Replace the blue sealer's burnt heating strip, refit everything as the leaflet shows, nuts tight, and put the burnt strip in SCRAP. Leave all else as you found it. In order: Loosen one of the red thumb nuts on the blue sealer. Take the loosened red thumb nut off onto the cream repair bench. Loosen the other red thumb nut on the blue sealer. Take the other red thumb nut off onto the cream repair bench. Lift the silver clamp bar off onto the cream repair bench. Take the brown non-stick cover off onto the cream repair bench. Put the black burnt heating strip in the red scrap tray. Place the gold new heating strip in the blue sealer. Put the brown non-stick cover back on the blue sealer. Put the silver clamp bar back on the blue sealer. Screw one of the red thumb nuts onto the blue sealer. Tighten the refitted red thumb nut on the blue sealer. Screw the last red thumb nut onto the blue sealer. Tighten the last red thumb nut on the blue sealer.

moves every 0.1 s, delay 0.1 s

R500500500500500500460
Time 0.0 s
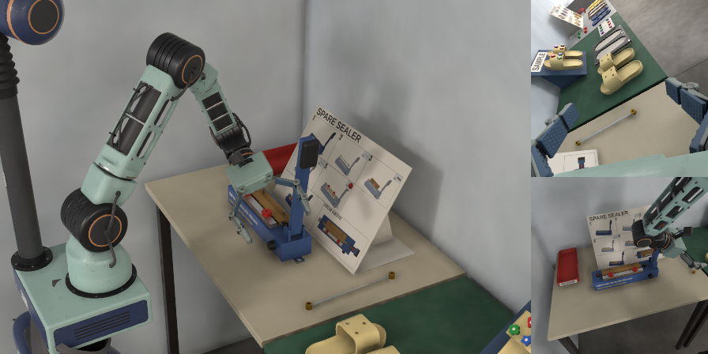C530 R508749622543549424410530468138e456648622

R499500503505501499460
R498501507513503497460
R497502512523506496460
R497502516531509496460
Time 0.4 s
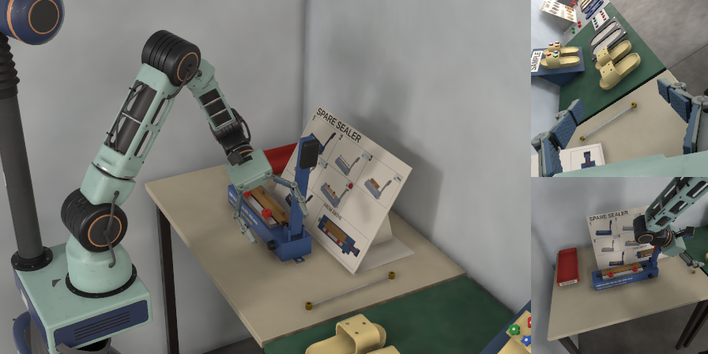C530 R507749624542557430410536476113e454646620

R495502520537513496460
R494503522540516496460
R494503525541519498467
R494502526540521500500
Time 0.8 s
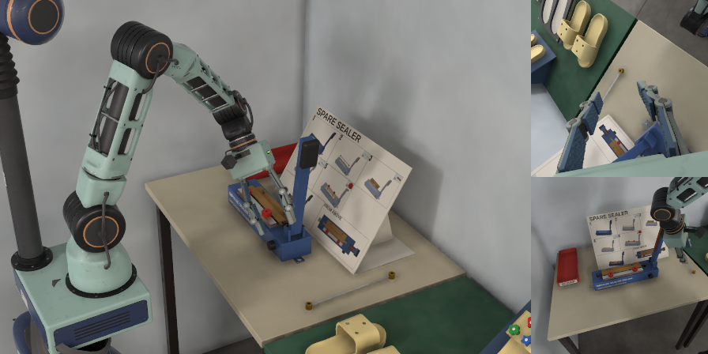C530 R505751633536586462413545519055e441636607

R494502527537524502500
R493503529535528504500
R493503531532532506500
R493503533527535507500
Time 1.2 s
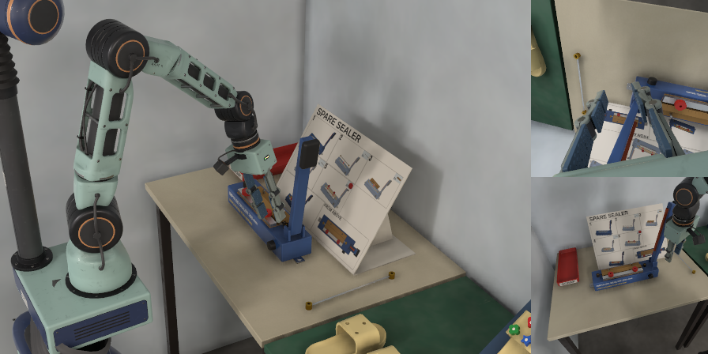C530 R503751646527596501431518570044e431632598

R492504535522538508500
R491504537518540509500
R491503536515541510500
R491503536513542510500
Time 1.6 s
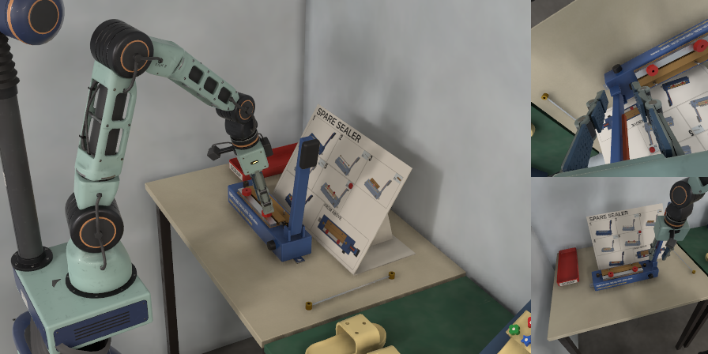C530 R499753661522596517483486598044e433633599

R491504537511542510500
R491503537511542510500
R491503537510543511500
R491503537508544511500
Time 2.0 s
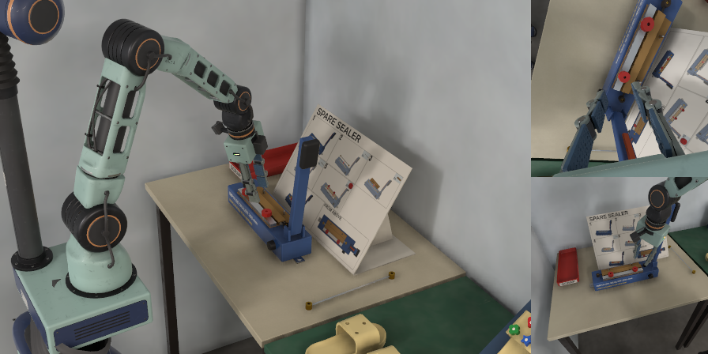C530 R496754676520596520540474588044e437635607

R491504537505544511500
R491504536502543511500
R492503535500544511500e510517535
R492503535498544511500
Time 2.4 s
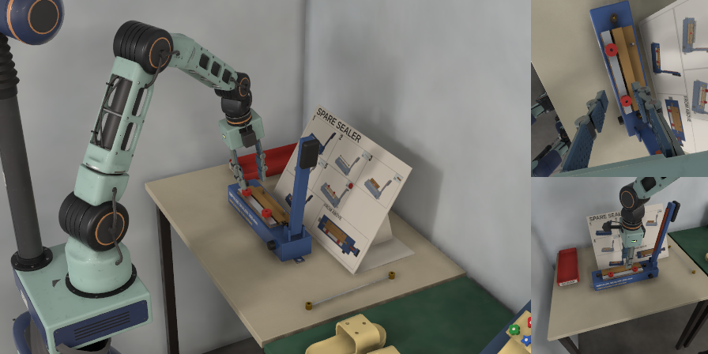C530 R492756694514598513593482533044e440640620

R492503532497540511500
R492503530497536510500
R495502522497528507500
R496502515497520504500
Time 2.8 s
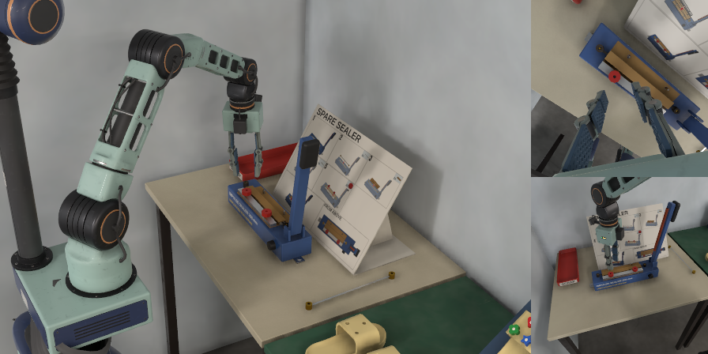C530 R489757708503600502597498476044e444650636

R497501509499512502500
R499500503500504501500
hold
R500500500
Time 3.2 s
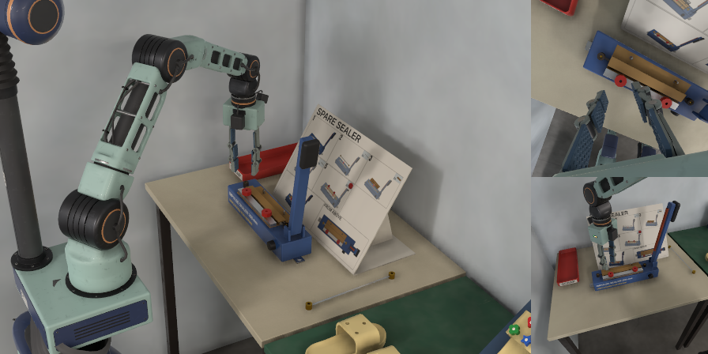C530 R488757711500600500593500462044e445654642

hold
R501506500e496502504
R502516500e495505509
R502525500e495508512
R502529500e496510513
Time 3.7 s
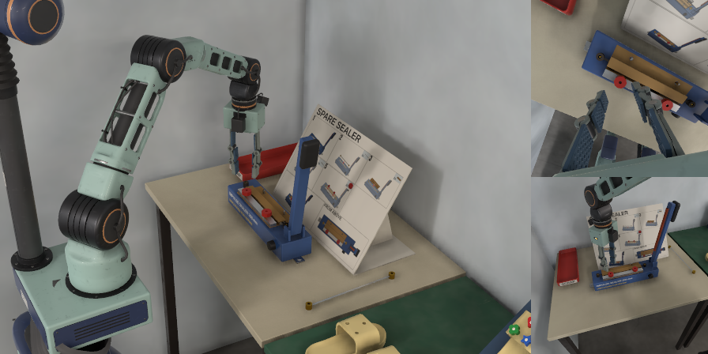C530 R488760711500600500593500463044e444655644

R501526500e498509511
R500518500
R500512500
R500510500
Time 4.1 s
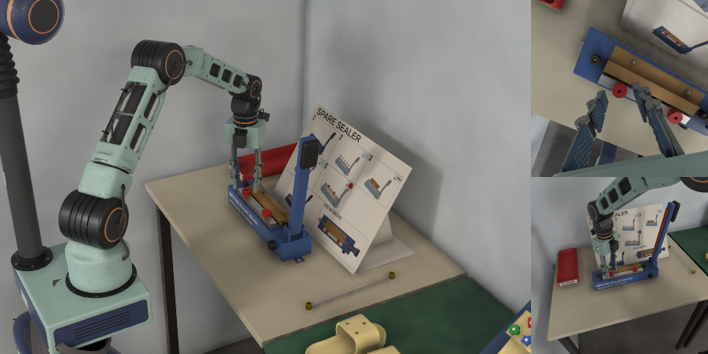C530 R489771711500600500593500463044e444659648

R500507500
R500503500
hold
hold
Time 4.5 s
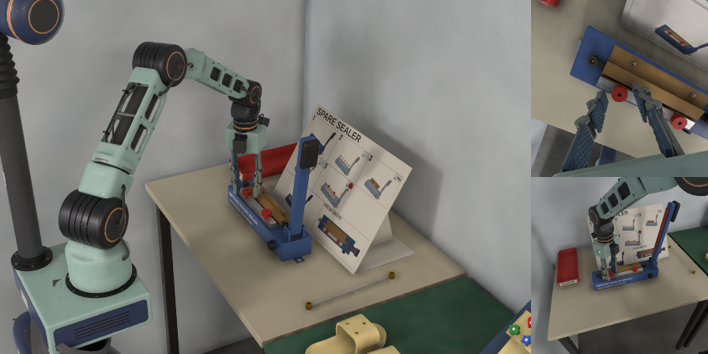C530 R489774711500600500593500463044e444660649

R500500500500500500460
R500500500500500500460
R500500500500500500460
R500499500500500500461
hold
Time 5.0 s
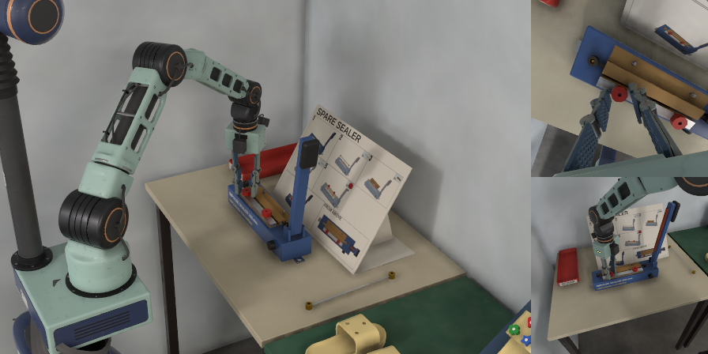C530 R489774711500600500593500463027e444660649

hold
R500499500500495500500
R500499500500475500500
R500499500500456500500
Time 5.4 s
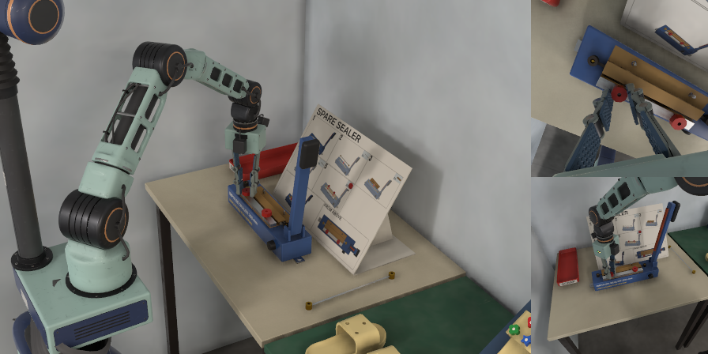C530 R489774711500600500594500465026e444660649

R500499500500448500500
R500499500500447500500
R500499500500447500500
R500499500500446500500
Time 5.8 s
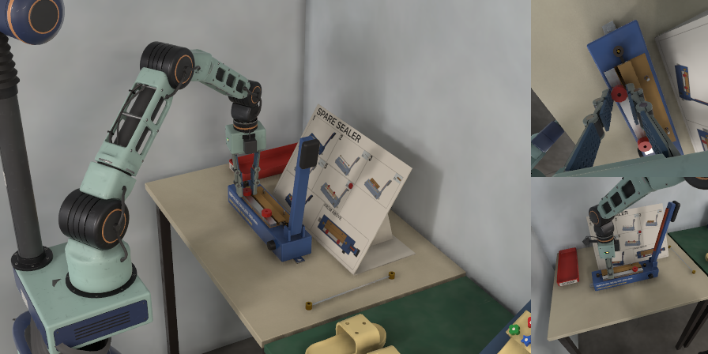C530 R489774711500600500593500537026e449660646

R499499500500446500500e515501490
R499499500500447500500
R499499500500447500500
R499499500500446500500
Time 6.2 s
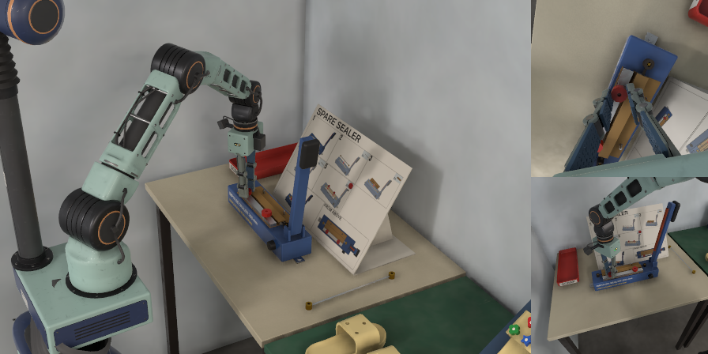C530 R489774711500600500536500593026e455660642

R499499500499446500500
R499499499499447500500
R499499499499447500500e516506491
R499499499499447500500
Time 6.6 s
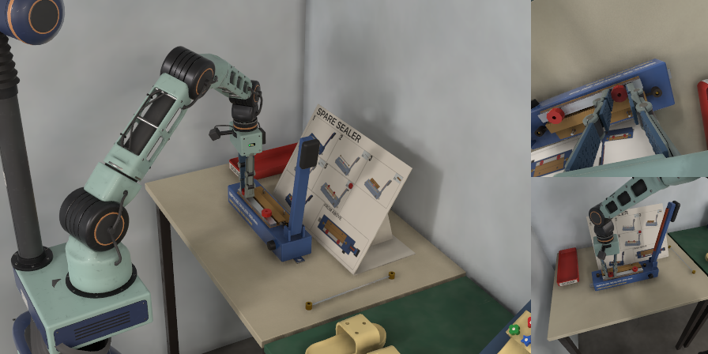C530 R489774711501600501457500590026e460662639

R500499499499446500500
R500499499499447500500
R500499499499447500500
R500499499499446499500
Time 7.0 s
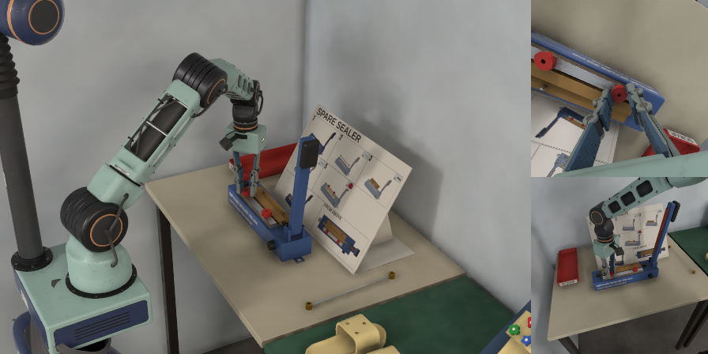C530 R489774711500600501408500540026e467664635

R500499498499447499500
R501500498499446499500e514509493
R501500498500446499500
R501500499500447499500
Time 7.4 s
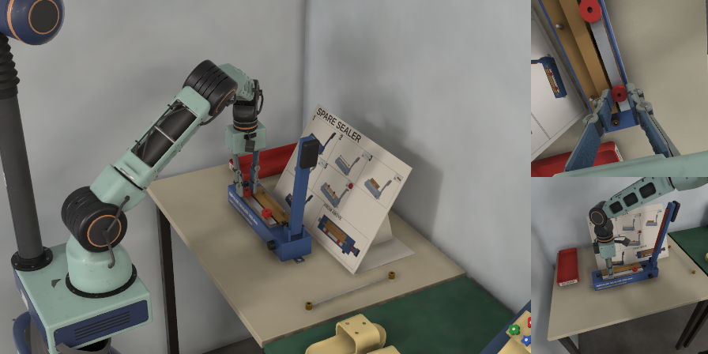C530 R489774711500600500413500451026e472668632

R502500499500447499500
R502500499500447499500
R502500499500447499500e513512493
R502500499500447499500
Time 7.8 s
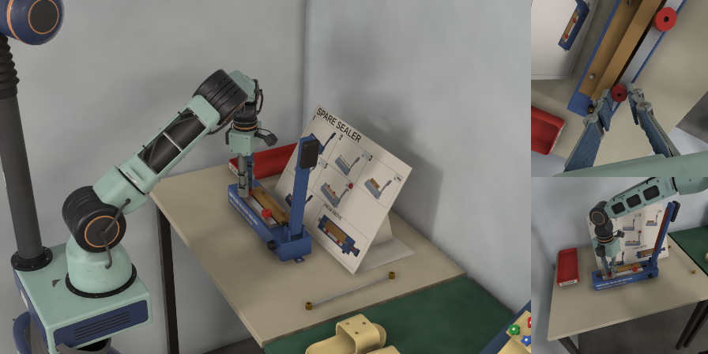C530 R488774711500600500476500403026e477672630

R502500499500447499500
R502500500500447499500
R502500500499447499500
R502500500499447499500e510513496
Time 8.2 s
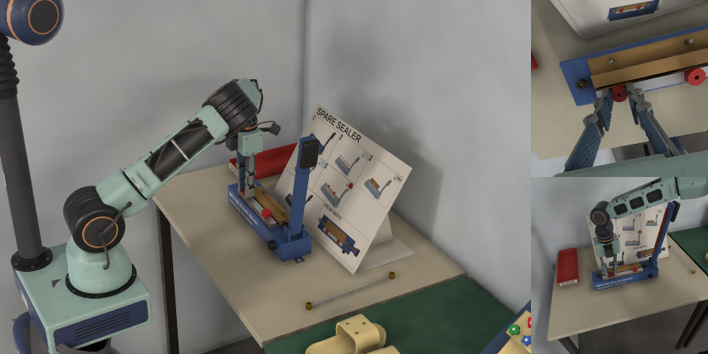C530 R488774711500600500546500411026e482677627

R502500500500447499500
R502500500500452499500
R502500500500472499500
R502500500500491499500
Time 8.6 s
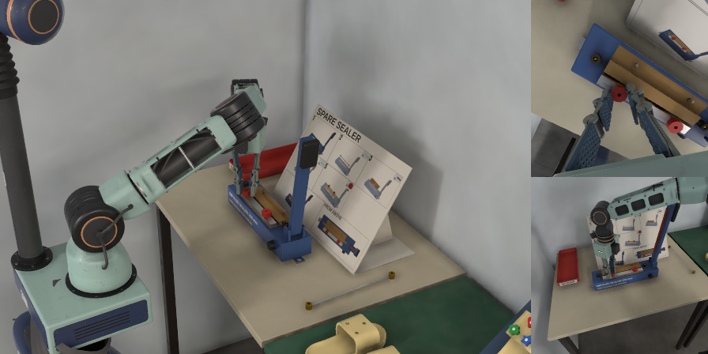C530 R489774711500600500598500479026e486682625

hold
hold
R501500501500501499511
hold
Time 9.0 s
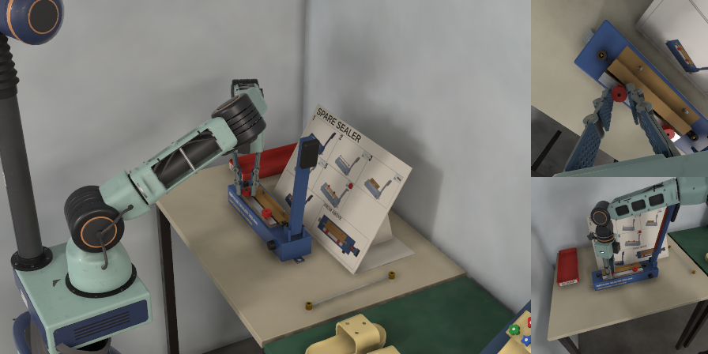C530 R489774711500600500599501488026e487683625

R501500500
R500500500500500500500
R500500500500505500500
R499501500500525500500e498497501
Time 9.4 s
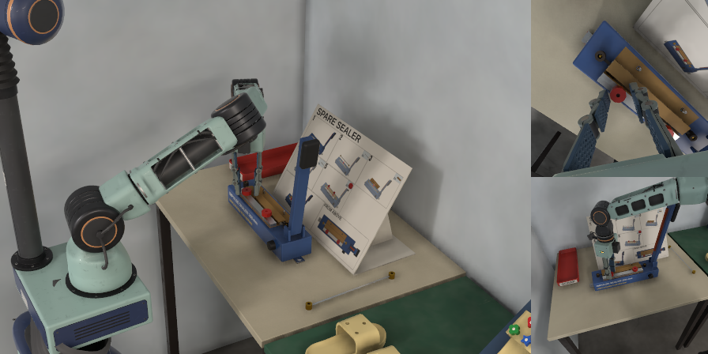C530 R489774711500600500599500487037e486682625

R499500500500544500500
R500500500500552500500
R500500500501553500500
R500500500501554500500
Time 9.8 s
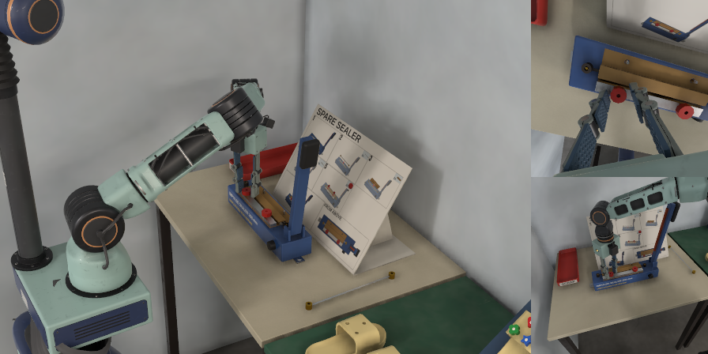C530 R489774711500600500578500437037e484679627

R500500500500554501500e491490504
R499500500500553501500
R500500500501554500500
R499499500500553500500
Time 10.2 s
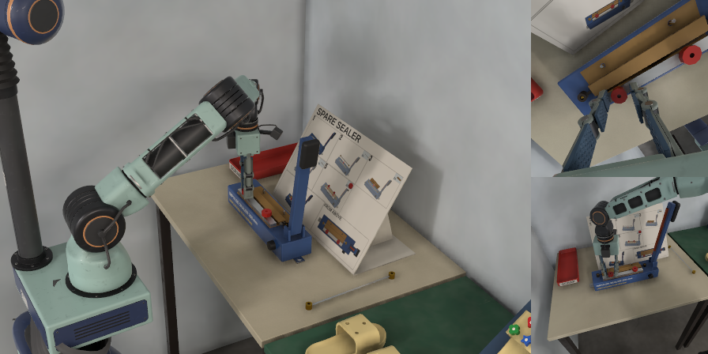C530 R489774711500600500517500401037e480674629

R500499500500553500500e490492505
R500500501500553500500
R500500500501553501500
R500500500501554500500
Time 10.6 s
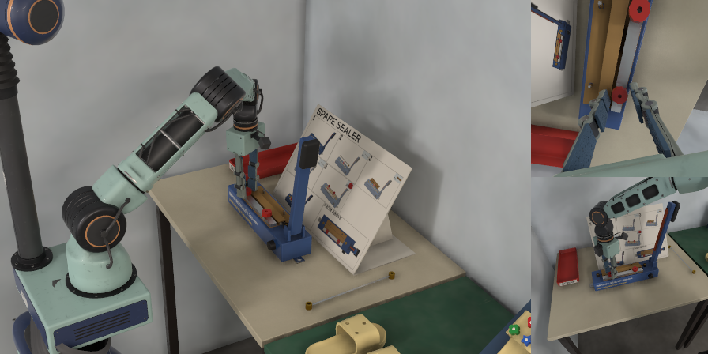C530 R489774711500600500432500427037e475670631

R500500499500553500500
R499500500500553500500
R500500501500553500500
R500500500500553501500
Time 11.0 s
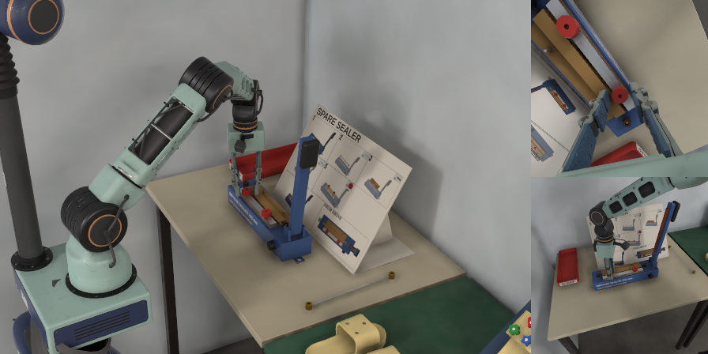C530 R489774711500600500400500501037e468665634

R500500500501553500500e490495505
R500500500501554500500
R500500499500553500500
R500500500500552500500
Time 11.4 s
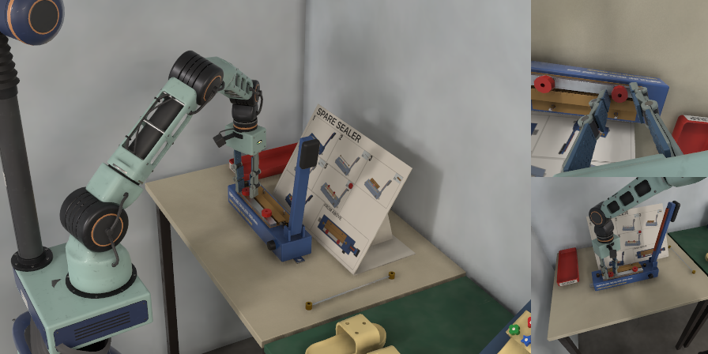C530 R489774711500600500425500566037e463663637

R500500501501553500500
R500499500501554500500
R499500499500553500500
R499500500500552501500
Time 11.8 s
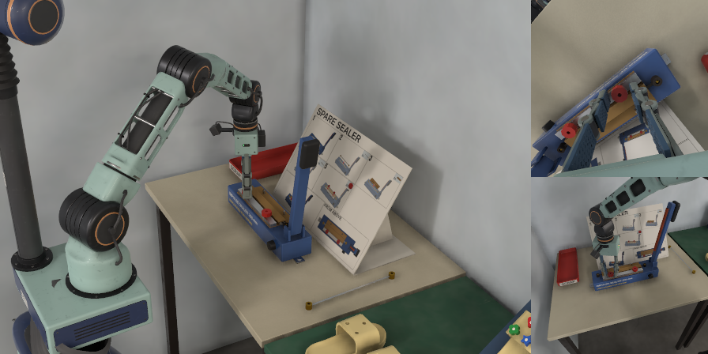C530 R489774711500600500507500600037e457661641

R500500500500553500500
R500500500500553500500e489498506
R499500500500554500500
R501500500500554500500
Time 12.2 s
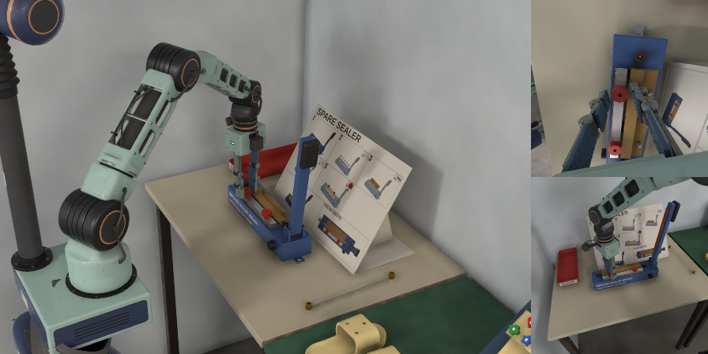C530 R489774711500600500570500571037e451660644

R500500501501553500500
R500500500500553500500
R500500499500548500500
R500501500500529500500
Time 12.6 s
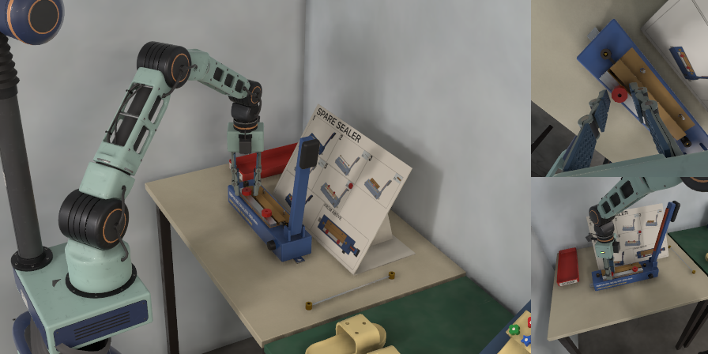C530 R489774711500600500600500497037e446660648

R500500500
hold
hold
R500500500500500500463
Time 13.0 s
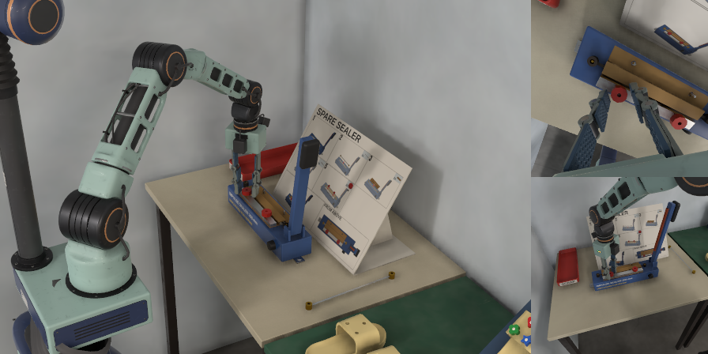C530 R489774711500600500593500462037e444660649

R500500500
hold
hold
hold
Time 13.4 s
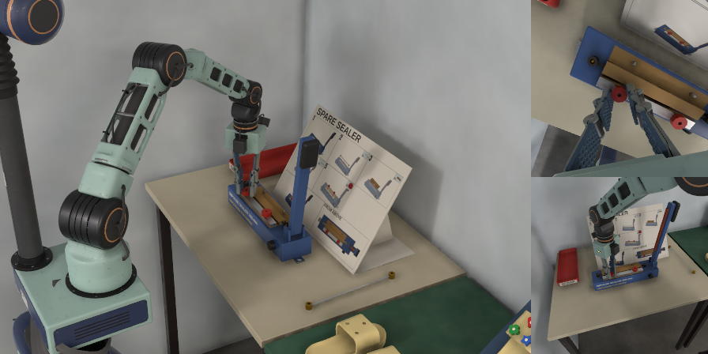C530 R489774711500600500593500462025e444660649

hold
R500500500500495499500
R500500500500475499500
R500500500500455500500
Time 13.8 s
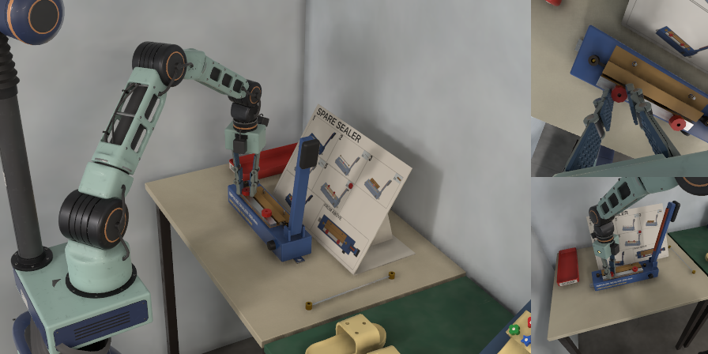C530 R489774711500600500595500470024e444660649

R500500500500447500500e516500490
R500500500500448500500
R500500500500447500500
R500500500500447500500
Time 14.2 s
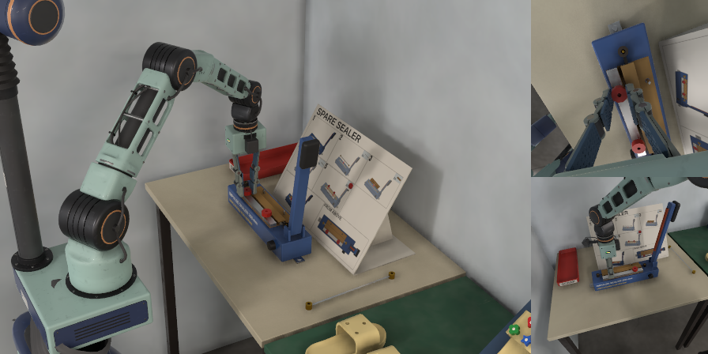C530 R489774711500600500593500538024e450660645

R499500500499447500500
R499500500499446500500
R499500500500446500500
R499500500500447500500e516503491
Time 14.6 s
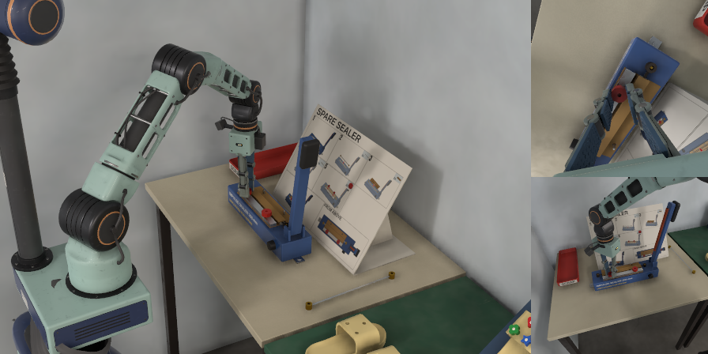C530 R489774711500600500536500593024e455661642

R499500500499448500500
R499500499499447500500
R500500499499447500500
R500500499499447500500
